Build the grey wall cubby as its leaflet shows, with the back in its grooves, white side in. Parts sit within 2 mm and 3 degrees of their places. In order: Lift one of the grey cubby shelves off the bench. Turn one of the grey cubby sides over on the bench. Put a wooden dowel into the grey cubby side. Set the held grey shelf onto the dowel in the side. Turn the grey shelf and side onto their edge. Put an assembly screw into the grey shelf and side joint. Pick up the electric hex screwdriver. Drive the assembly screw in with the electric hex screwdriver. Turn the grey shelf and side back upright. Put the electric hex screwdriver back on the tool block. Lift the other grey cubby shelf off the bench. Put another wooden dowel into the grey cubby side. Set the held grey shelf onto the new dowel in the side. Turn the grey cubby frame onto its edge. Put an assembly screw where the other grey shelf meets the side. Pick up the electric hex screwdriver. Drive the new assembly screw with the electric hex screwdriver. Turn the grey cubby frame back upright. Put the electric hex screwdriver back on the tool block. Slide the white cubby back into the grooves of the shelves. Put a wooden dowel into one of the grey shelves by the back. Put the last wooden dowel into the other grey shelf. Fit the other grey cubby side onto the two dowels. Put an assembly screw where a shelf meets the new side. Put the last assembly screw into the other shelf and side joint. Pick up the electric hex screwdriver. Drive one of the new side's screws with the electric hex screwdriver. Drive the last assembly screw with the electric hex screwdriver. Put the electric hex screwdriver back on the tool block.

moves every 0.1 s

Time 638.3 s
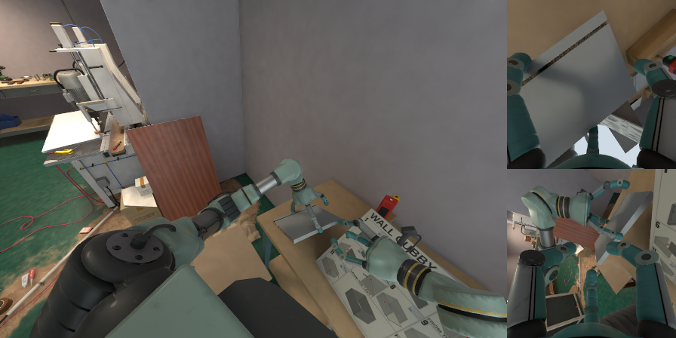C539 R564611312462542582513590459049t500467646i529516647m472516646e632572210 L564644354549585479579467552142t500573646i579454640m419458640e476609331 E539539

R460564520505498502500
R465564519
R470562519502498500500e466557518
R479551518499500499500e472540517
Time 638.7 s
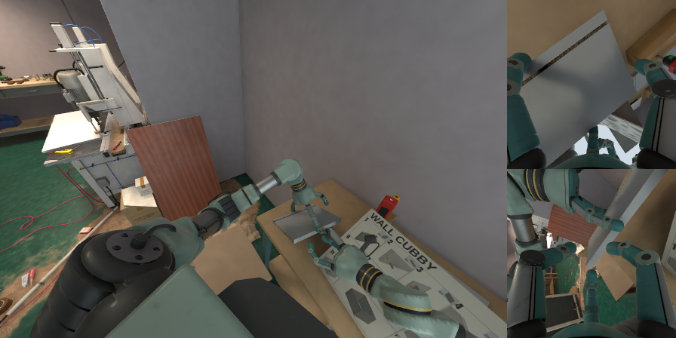C539 R554630319459539583512592463049t500467646i529516647m472516646e623593216 L564644354549585479579467552142t500573646i579454640m419458640e476609331 E539539

R487538514498501498500
R494522509
hold
hold
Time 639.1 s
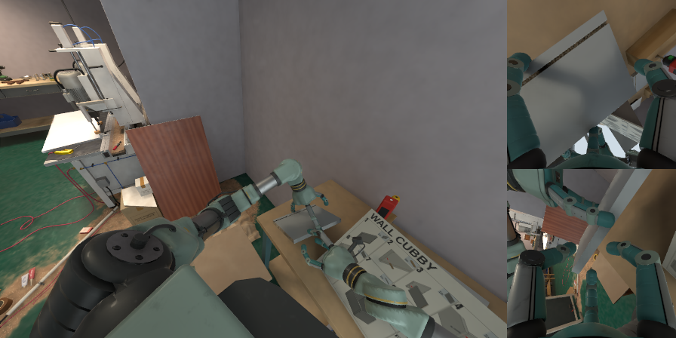C539 R552638322461541582513591461049t500467646i529516647m472516646e618600219 L564644354549585479579467552142t500573646i579454640m419458640e476609330 E539539

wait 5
R500498498
hold
hold
hold
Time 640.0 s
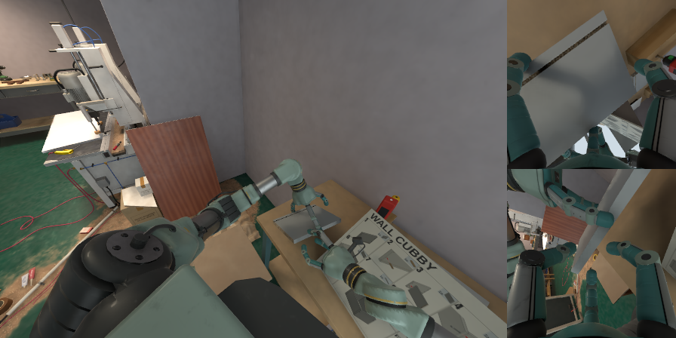C539 R552638322461541582513591461049t500467646i529516647m472516646e618600219 L564644354549585479579467552142t500573646i579454640m419458640e476609330 E539539

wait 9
R498501503
R495504507
R491508516500500499500
R487512523
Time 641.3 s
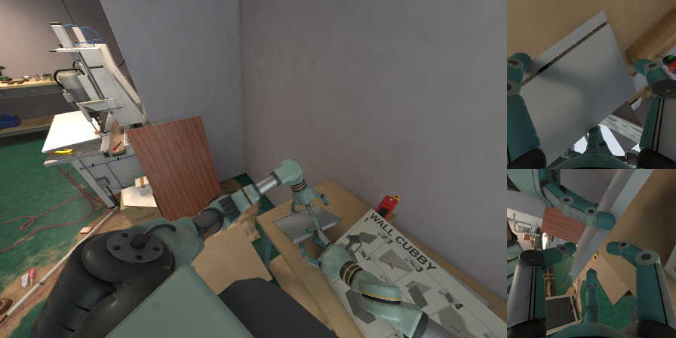C539 R551639324461541582513591461049t500467646i529516647m472516646e616601221 L564644354549585479579467552142t500573646i579454640m419458640e476609331 E539539

R485514530
R483516534
R482517536
R482517535
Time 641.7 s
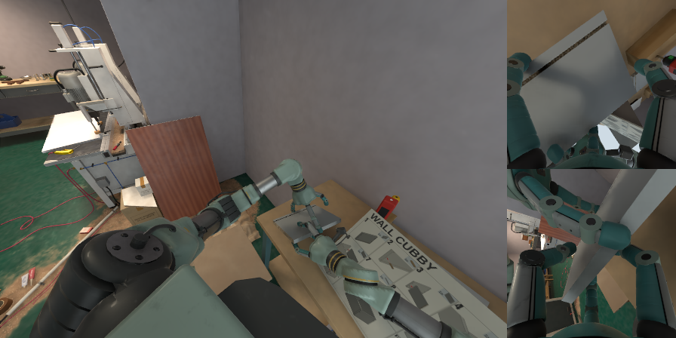C539 R546645335461541582514591461049t500467646i529516647m472516646e610604230 L564644354549585479579467552142t500573646i579454640m419458640e476609330 E539539

R484514531
R487511525
R490508518
R494505512 Li435512504
